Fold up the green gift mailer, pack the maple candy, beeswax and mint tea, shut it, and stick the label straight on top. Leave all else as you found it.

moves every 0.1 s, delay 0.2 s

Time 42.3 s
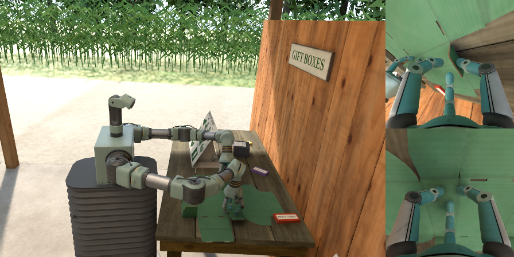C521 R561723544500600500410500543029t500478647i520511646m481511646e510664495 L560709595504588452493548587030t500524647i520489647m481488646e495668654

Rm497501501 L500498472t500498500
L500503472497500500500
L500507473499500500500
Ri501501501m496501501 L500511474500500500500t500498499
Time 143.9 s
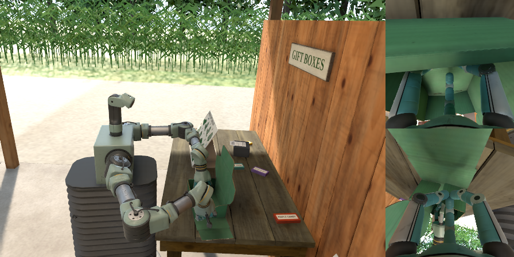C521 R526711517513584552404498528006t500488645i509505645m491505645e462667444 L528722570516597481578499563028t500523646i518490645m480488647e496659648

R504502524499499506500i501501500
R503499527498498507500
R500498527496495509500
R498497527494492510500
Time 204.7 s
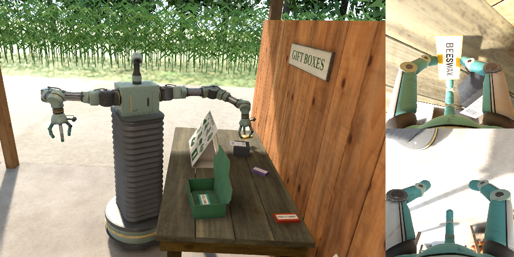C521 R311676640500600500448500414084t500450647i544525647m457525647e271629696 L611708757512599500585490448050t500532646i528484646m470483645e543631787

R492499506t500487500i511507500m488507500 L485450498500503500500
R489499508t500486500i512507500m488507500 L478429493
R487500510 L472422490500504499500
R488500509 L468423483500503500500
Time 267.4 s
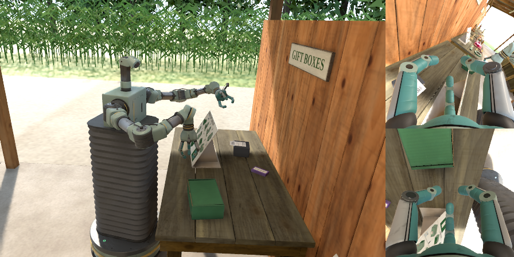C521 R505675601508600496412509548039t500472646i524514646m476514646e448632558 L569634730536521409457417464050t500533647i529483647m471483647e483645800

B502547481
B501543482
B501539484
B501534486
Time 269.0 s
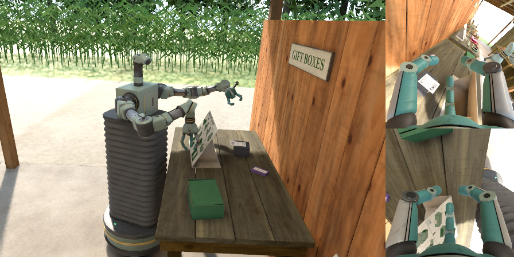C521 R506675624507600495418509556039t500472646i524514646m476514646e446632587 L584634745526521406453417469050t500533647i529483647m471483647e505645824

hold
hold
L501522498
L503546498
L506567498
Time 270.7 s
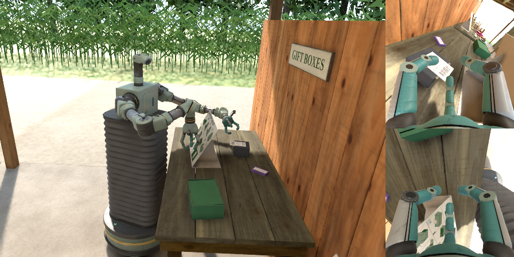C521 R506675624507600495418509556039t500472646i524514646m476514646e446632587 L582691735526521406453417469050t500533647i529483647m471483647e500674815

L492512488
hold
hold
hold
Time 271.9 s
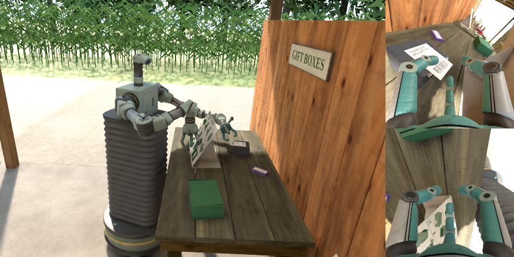C521 R506675624507600495418509556039t500472646i524514646m476514646e446632587 L578698729525521406453417469050t500533647i529483647m471483647e499678813

hold
L499504496t500494500i495503500m505503500
L498510491
L497516487t500495500i495503500m505503500
L497517486t500496499i496502499m504502499
L500513487t500499500i498501500m502501500
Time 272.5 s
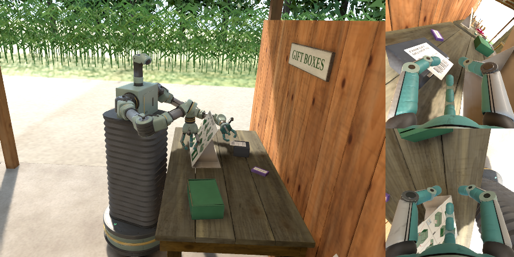C521 R506675624507600495418509556039t500472646i524514646m476514646e446632587 L578701727525521406453417469039t500527647i524486647m476486647e499679811

L503509487
L506504489
L507502490
L505500493
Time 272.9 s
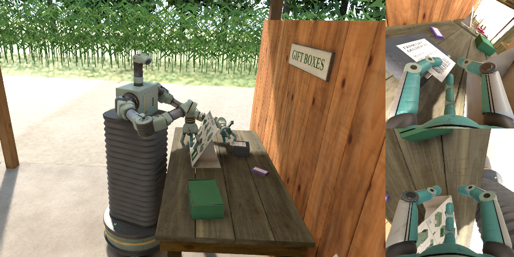C521 R506675624507600495418509556039t500472646i524514646m476514646e446632587 L579705723525521406453417469036t500526647i522487647m478487647e500681806

L503499496
hold
hold
hold
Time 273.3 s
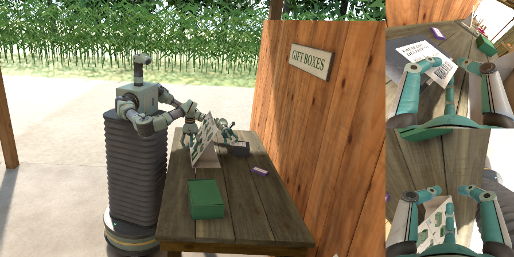C521 R506675624507600495418509556039t500472646i524514646m476514646e446632587 L581705721525521406453417469036t500526647i522487647m478487647e502681804

L500498500t500495500i496502500m504503500
Lt500494500i495503500m505503500
Lt500494500i495503500m505503500
L500499500t500494500i495503500m505503500
Lt500494500i495503500m505503500
Lt500494500i495503500m505503500
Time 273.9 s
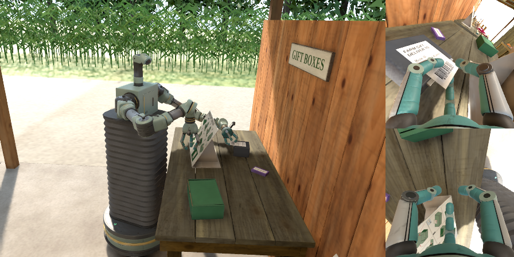C521 R506675624507600495418509556039t500472646i524514646m476514646e446632587 L581705721525521406453417469024t500520647i518490647m482490647e502681804

Lt500494499i495503499m506503499
L498498500t500494499i495503499m506503499
Lt500494500i495503500m505503500
Lm504502500
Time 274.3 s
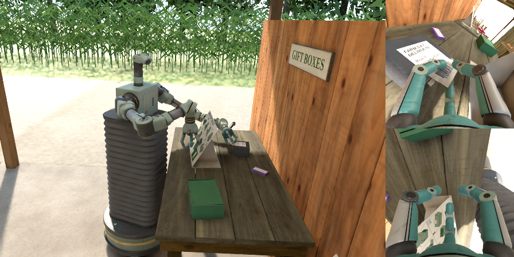C521 R506675624507600495418509556039t500472646i524514646m476514646e446632587 L582705721525521406453417469010t500512647i512493647m489494647e502681803

Lt500495500i496502500m505503500
Lt500500499i494503499m503502499
Lt500497498i496502498m504502498
L499497499t500493496i492504495m509505494
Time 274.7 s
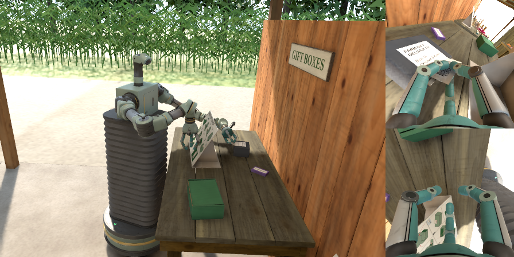C521 R506675624507600495418509556039t500472646i524514646m476514646e446632587 L582705721525521406453417469002t500508648i509496648m492495648e502681804

L500491499t500490495i489505493m512507492
L501484500t500492496i491503495m510506494
L503478500i492504495
L503476500t500493497i492504495
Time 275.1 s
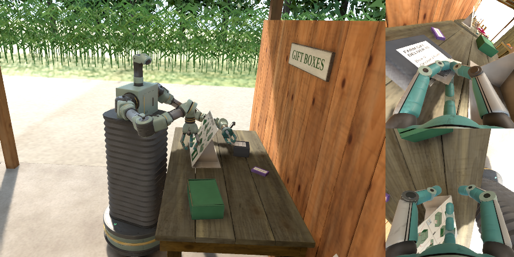C521 R506675624507600495418509556039t500472646i524514646m476514646e446632587 L582705721525521406453417469000t500507646i507497646m493495647e502681804

L502482500
Lt500493496i491505495m509507494
Li492504495
hold
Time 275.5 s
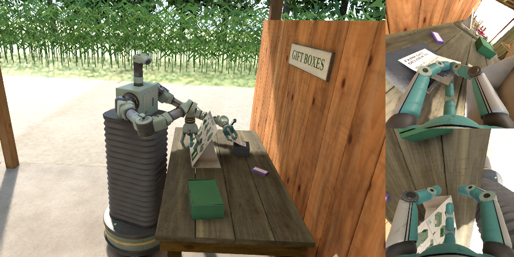C521 R506675624507600495418509556039t500472646i524514646m476514646e446632587 L583698721525521406453417469000t500506646i507497646m493495647e503678805

Lt500493497
hold
L501492503
L504480508
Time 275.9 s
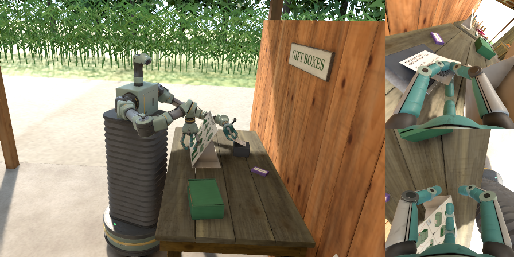C521 R506675624507600495418509556039t500472646i524514646m476514646e446632587 L583698721525521406453417469000t500506646i507497646m493495647e503678805

L508469514
L510461517
L510456519
L510448522
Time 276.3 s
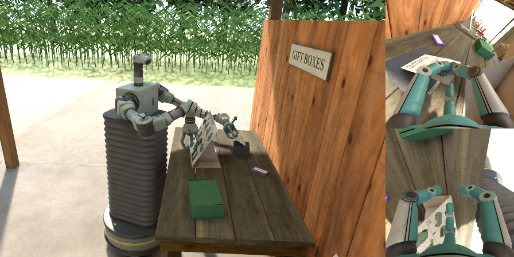C521 R506675624507600495418509556039t500472646i524514646m476514646e446632587 L585692723526521406453417469000t500506647i507497646m493495647e505674807

L509441525
L508436527
L506431526t500493496m508507495
L504428521
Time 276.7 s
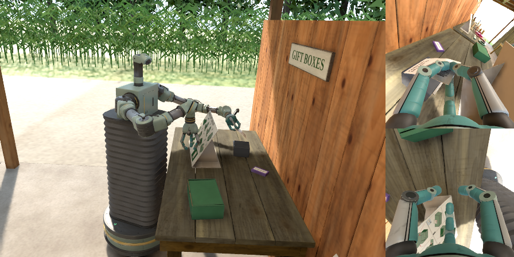C521 R506675624507600495418509556039t500472646i524514646m476514646e446632587 L588679729525521406453417469000t500506647i507497646m493495647e506667811

L501424513
L497422501
L492425485
L487434466
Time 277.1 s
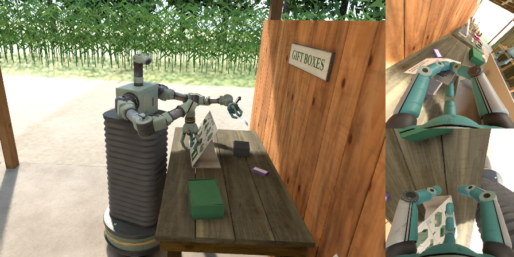C521 R506675624507600495418509556039t500472646i524514646m476514646e446632587 L590655737525521406453417469000t500506646i507497646m493495647e509653816

L483449448
L480465434
L478479426
L477487423
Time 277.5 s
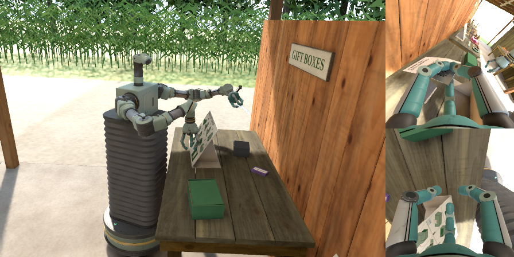C521 R506675624507600495418509556039t500472646i524514646m476514646e446632587 L587635727525521406453417469000t500506646i507497646m493495647e513646812

L480492435e514494469
L486494458e510494478
Le505496489
hold
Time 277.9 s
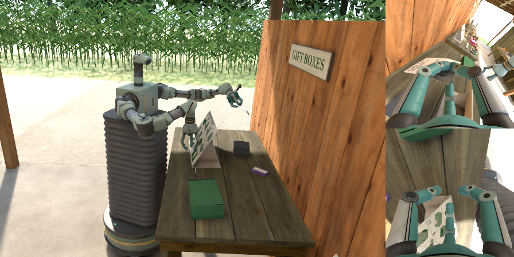C521 R506675624507600495418509556039t500472646i524514646m476514646e446632587 L582631704525521406453417469000t500506646i507497646m493495647e518644803

hold
hold
hold
hold
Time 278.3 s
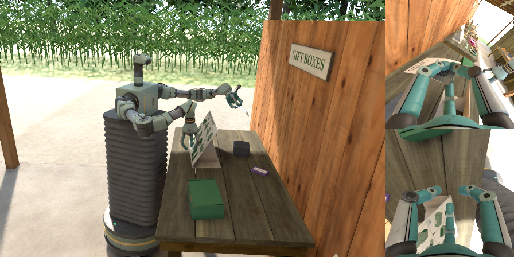C521 R506675624507600495418509556039t500472646i524514646m476514646e446632587 L581631701525521406453417469000t500506646i507497646m493495647e518644803

Lm507507495 B500498501
B499494503
B499487506
B498480509
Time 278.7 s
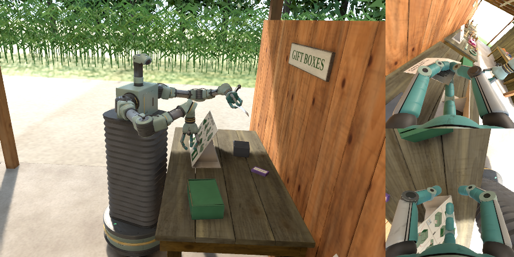C521 R506675624507600495418509556039t500472646i524514646m476514646e446632587 L581631701526521406453417469000t500506646i507497646m493495647e518644802

B497473513
B496466516
B496459519
B496453521
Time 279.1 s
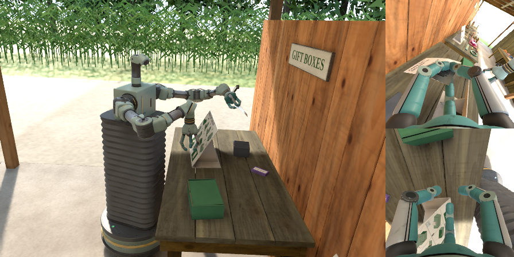C521 R505675618507600495416509553039t500472646i524514646m476514646e445632579 L577631698529521407454417468000t500506646i507497646m493495647e511643797

B495448524
B495443526
B494438529
B494434531
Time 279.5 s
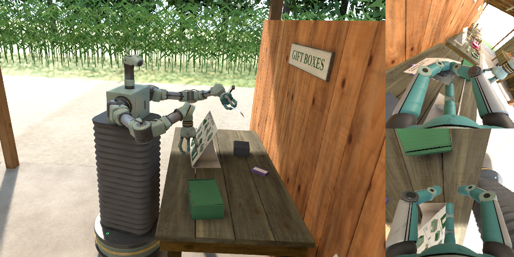C521 R503675606507600496413509548039t500472646i524514646m476514646e446632563 L570631690535521409456417465000t500506646i507497646m493495647e497644785

B494431532
B494428533
B494426534
B494424535
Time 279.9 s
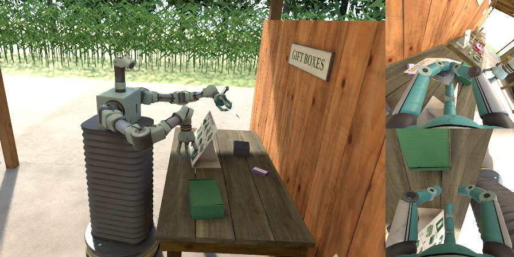C521 R501675590508600496409509540039t500472646i524514646m476514646e449632542 L560630679543521412459417461000t500506646i507497646m493495647e480644767

B494423536
B493423536
B493424535
B494426534
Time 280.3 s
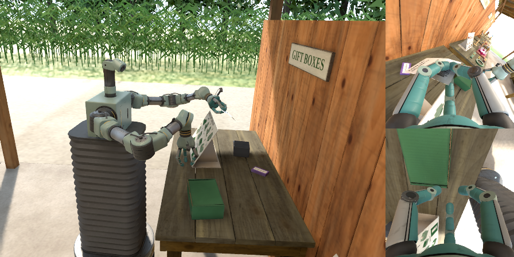C521 R502675571508600497405509530039t500472646i524514646m476514646e455632519 L551631666551521417464417457000t500506646i507497646m493495647e463644746

B494428534
B494430533
B494433531
B495437529
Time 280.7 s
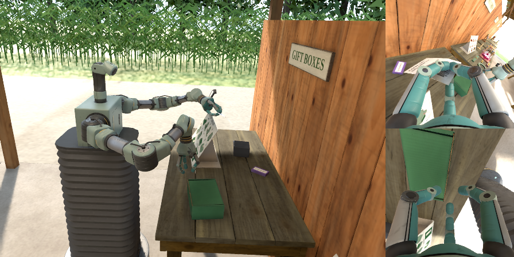C521 R504675554508600498403509521039t500472646i524514646m476514646e462632498 L544631653559521422468417454000t500506646i507497646m493495647e448644724

B495442527
B495447524
B495453522
B496459519
